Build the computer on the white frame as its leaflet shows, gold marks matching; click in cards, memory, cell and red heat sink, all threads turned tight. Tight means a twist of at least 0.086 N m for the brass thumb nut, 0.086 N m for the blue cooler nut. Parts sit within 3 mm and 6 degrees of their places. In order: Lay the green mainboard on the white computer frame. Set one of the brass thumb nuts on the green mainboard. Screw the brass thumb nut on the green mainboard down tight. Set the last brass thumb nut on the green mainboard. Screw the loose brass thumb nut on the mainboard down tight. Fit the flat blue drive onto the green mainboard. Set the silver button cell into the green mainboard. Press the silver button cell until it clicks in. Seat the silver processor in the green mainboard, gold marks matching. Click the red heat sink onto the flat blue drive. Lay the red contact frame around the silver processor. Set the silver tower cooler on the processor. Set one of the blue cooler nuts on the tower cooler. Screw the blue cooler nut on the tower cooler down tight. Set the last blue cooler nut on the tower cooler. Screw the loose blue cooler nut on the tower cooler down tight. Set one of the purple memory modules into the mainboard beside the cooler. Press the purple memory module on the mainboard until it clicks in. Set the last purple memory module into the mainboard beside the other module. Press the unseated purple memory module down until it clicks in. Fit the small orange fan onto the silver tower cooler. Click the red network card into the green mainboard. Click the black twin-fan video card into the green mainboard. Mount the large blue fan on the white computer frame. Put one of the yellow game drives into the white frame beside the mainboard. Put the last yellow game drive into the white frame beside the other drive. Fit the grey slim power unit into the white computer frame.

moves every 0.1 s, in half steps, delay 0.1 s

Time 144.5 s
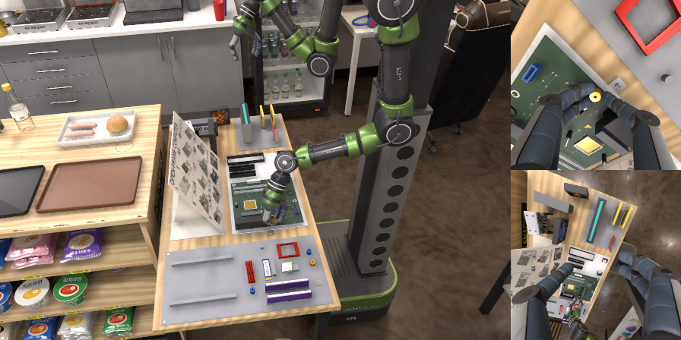C541 R485662618500600500586500550065t500458645i512540646m488540646e559666605 L508756484503600503436504424010t500516645i512490646m488487646e597664492

L501498498500380500500t500498499
L503498499498378499500
L503498499498386499500t500498499i500502499m500502499
L503498499498406499500
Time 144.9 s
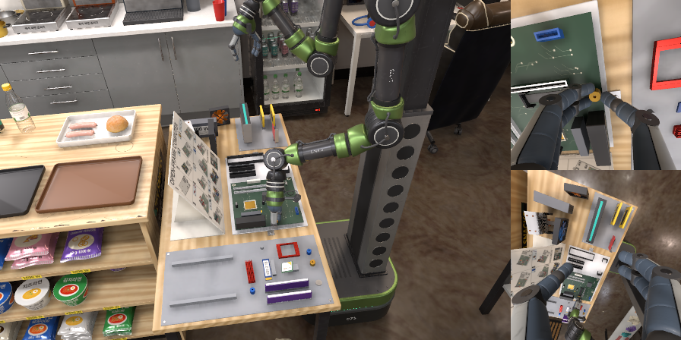C541 R485662618500600500586500550065t500458645i512540646m488540646e559666605 L508756484500600504496504400010t500515644i512490647m488487647e589665492

L501498498498430499500
L501498498498456499500t500498499i500502499m500502499
Lm500503499
Li500503499
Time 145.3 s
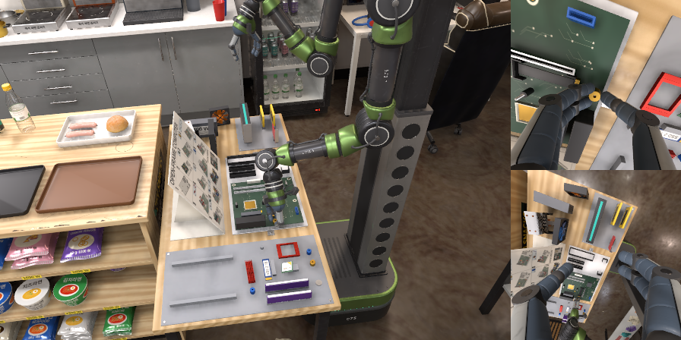C541 R485662618500600500586500550065t500458645i512540646m488540646e559666605 L508756484499600503534503406009t500515644i512490646m488488646e582666492

hold
hold
Lt500499500
L500498500t500493497i500508497m500507497
Lt500487494i500512494m500512495
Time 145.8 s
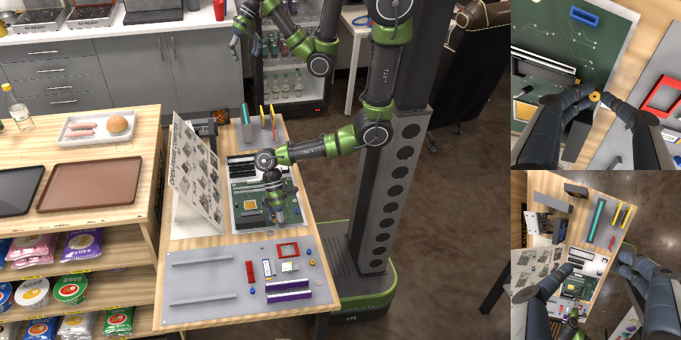C541 R485662618500600500586500550065t500458645i512540646m488540646e559666605 L508756484499600503535503407009t500515644i512490646m488488646e582666492

L500498500502500501500t500485494i500513494m500513495
hold
Lm500511496
hold
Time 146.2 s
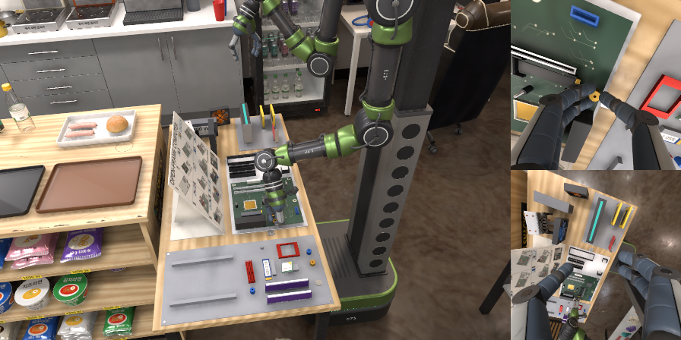C541 R485662618500600500586500550065t500458645i512540646m488540646e559666605 L508756484499600503536504407006t500513644i512491646m488490646e582666492

hold
L500498500500504500500
L500498500500514500500
L500498500500526500500
L500498500500544500500
L500498500500560500500
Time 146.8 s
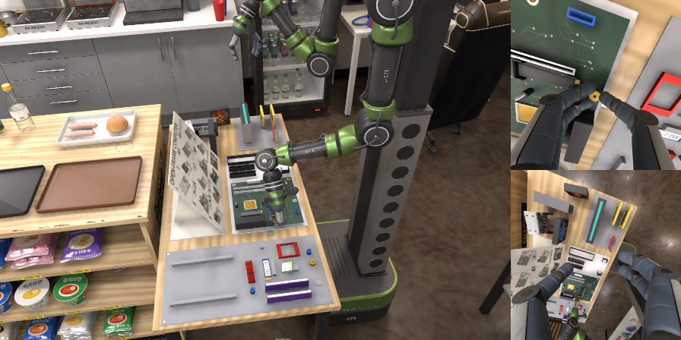C541 R485662618500600500586500550065t500458645i512540646m488540646e559666605 L508756484499600503530503405006t500513644i512491646m488490646e582666492

L500498500500572500500
L500498500500580500500
L500498500500582500500
L500498500501584503500
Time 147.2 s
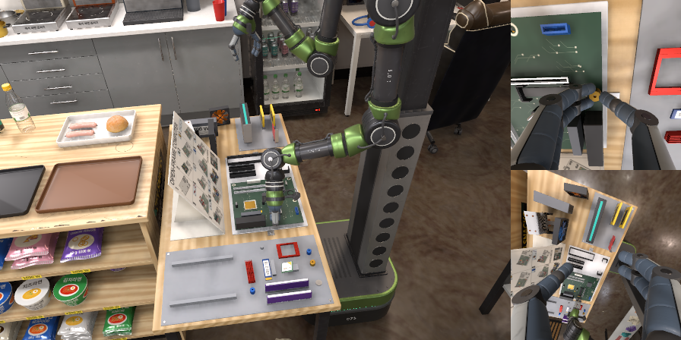C541 R485662618500600500586500550065t500458645i512540646m488540646e559666605 L508756484501600504492504400006t500513644i512491646m488490646e588665492

L500498500501584503500
L502498501501582503500
L500498500499570502500
L500498500499556502500
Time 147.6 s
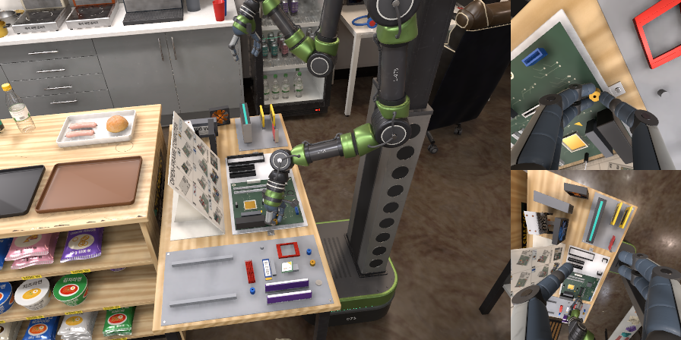C541 R485662618500600500586500550065t500458645i512540646m488540646e559666605 L507756484502600503446504416006t500513644i512491646m488490646e594664492

L500498500499534502500
hold
hold
hold
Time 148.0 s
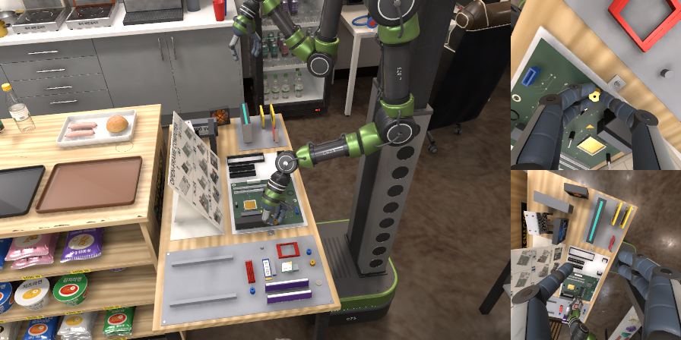C541 R485662618500600500586500550065t500458645i512540646m488540646e559666605 L507756484502600502427503432006t500513644i512491646m488490646e597664492

hold
Lt500491496i500509497m500508497
Lt500497499i500503499m500502499
Lt500501500i500499500m500499500
Lt500502500i500498500m500498500
Lt500502500
hold
Li500500499
L502498501500492500500t500498500
L503498499500478500500
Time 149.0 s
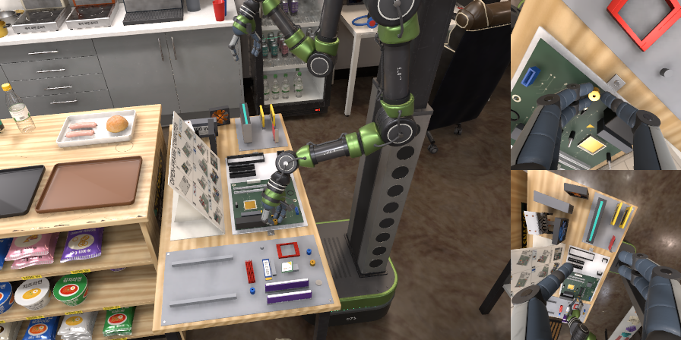C541 R485662618500600500586500550065t500458645i512540646m488540646e559666605 L507756484502600502427503432012t500516644i512488646m488487646e598664492

L503500499501444498500
L503500499501412498500
L504500498500388500500
L504498498498378499500
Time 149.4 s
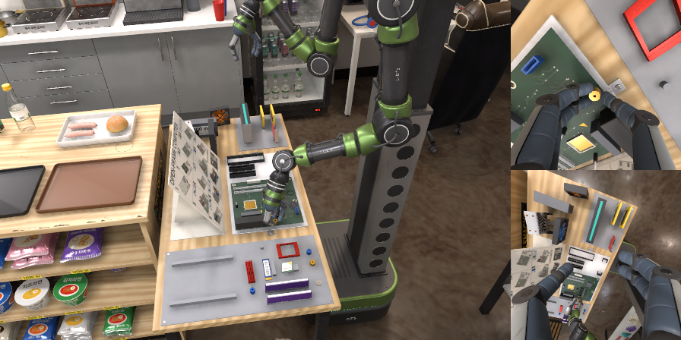C541 R485662618500600500586500550065t500458645i512540646m488540646e559666605 L507756484502600504447504415011t500515644i512488646m488487646e594664492

L503498499498382499500t500498499
L504498500498396499500
L503500499498420499500
L503498499500444500500t500498499
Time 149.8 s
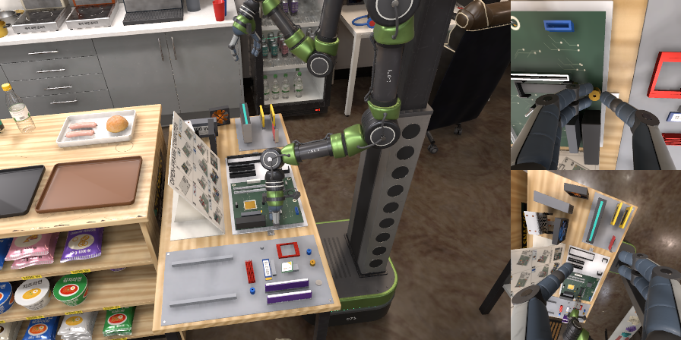C541 R485662618500600500586500550065t500458645i512540646m488540646e559666605 L508756484499600504511504401010t500514644i512487646m488487646e585666492

L503500499501468498500
hold
hold
L502498501500500500500
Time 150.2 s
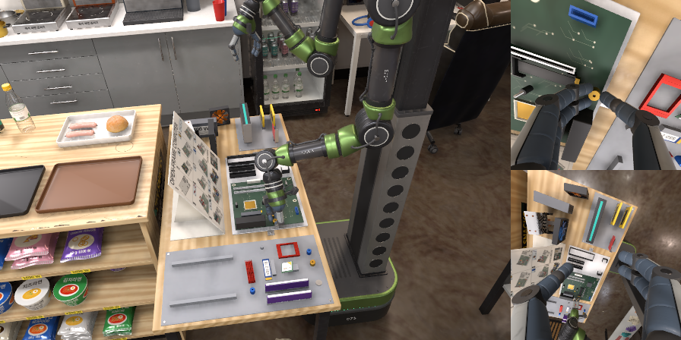C541 R485662618500600500586500550065t500458645i512540646m488540646e559666605 L508756484499600503535504406010t500514644i512487646m488487646e582666492

hold
Lt500502501i500499500
Lt500504502i500498501m500504500
L502500501
L502500501m500505500
Lt500496499i500503499m500503499
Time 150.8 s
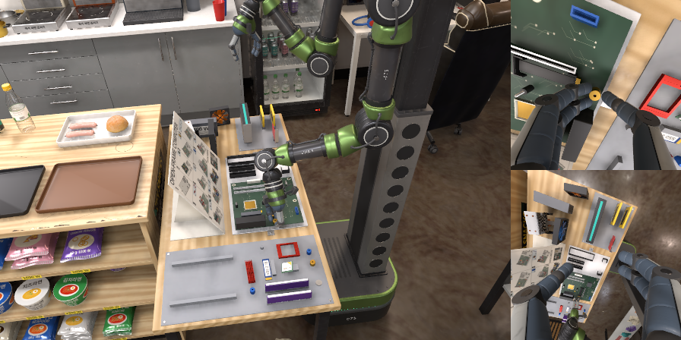C541 R485662618500600500586500550065t500458645i512540646m488540646e559666605 L508755484499600503535504406013t500517645i512486647m488489647e582666492

Lt500489496i500509497m500507497
Lt500483492i500513494m500512494
Lt500490495i500507497m500508496
Lt500490496i500507498m500509496
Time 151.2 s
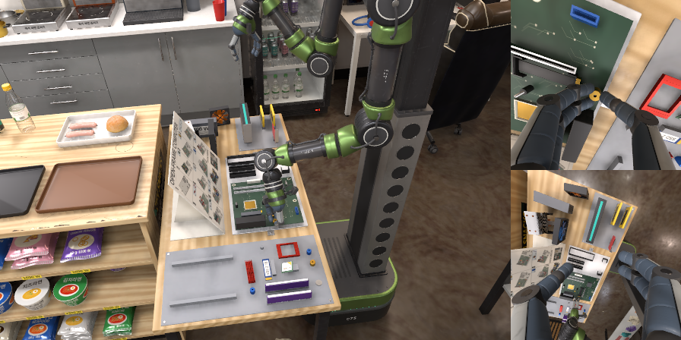C541 R485662618500600500586500550065t500458645i512540646m488540646e559666605 L508756484499600503535504406007t500513644i512489645m488491646e582666492

hold
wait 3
L502498501500506500500
L502498501500518500500
L502498501500536500500
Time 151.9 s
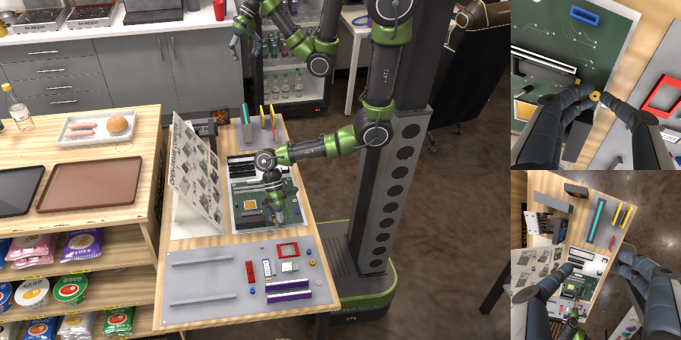C541 R485662618500600500586500550065t500458645i512540646m488540646e559666605 L508756484499600503535504406007t500514644i512489646m488491646e582666492

L503498499500552500500
L500498500500566500500t500488495i500508496m500510496
L500498500500576500500t500486495i500510496m500511496
L500498500499582502500t500485493i500511495m500512494
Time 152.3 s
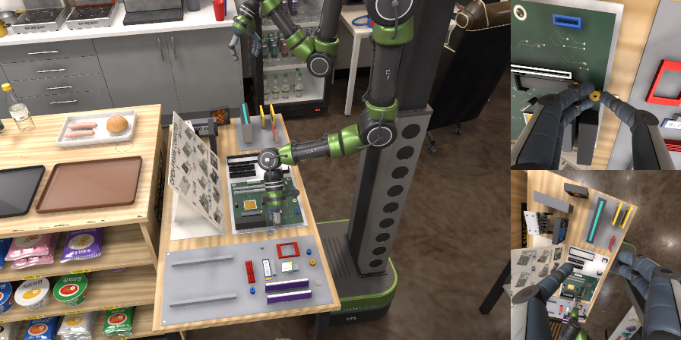C541 R485662618500600500586500550065t500458645i512540646m488540646e559666605 L508756484500600504510504401007t500514644i512490646m488491646e585666492

L502498501499584502500t500487494i500510496m500511495
L502498501499584502500t500485493i500511495m500512494
L502498501501584503500m500512495
L502498501501578503500
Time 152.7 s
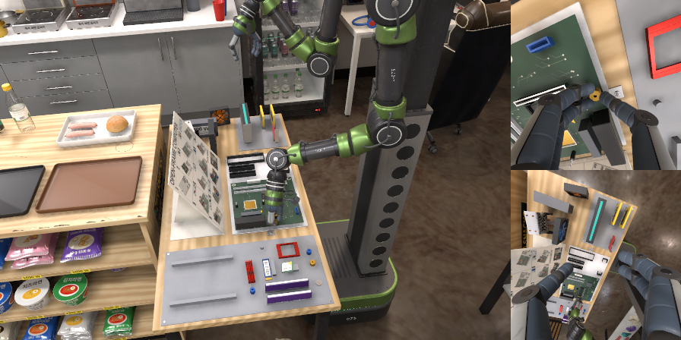C541 R485662618500600500586500550065t500458645i512540646m488540646e559666605 L507756484502600503463504407006t500513644i512490645m488491646e592665491

L501498498499566502500
L501498498499546502500
hold
L501498498500510500500
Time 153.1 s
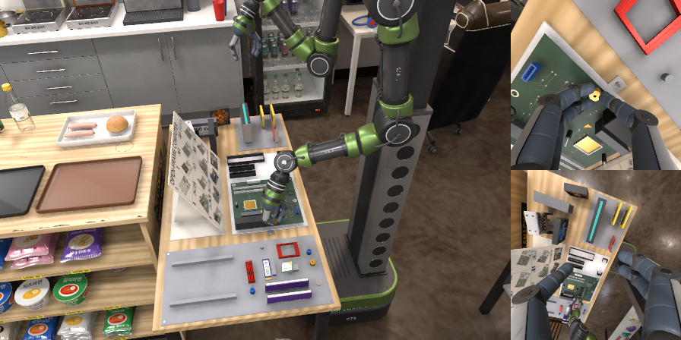C541 R485662618500600500586500550065t500458645i512540646m488540646e559666605 L507756484503600502430503429006t500513644i512490645m488491646e597664492

hold
hold
hold
L503496499t500490496i500508497m500509496
L503496499501502503500t500497499i500502499m500503499
